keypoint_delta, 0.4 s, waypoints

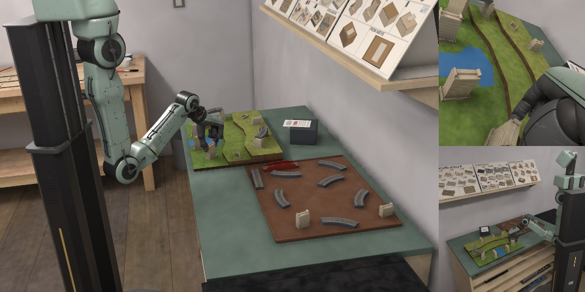R -88 805 1768, 2 100 -1, 63 0 77, 20, tips 20 29 149, 20 82 150, 8 54 76, -14 52 68. Base. Camera 876, -3 42 91, 100 6 0

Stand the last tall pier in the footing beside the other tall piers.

R500498500495500494505500506t500493500i500507500m500499500r500499500 B500500500
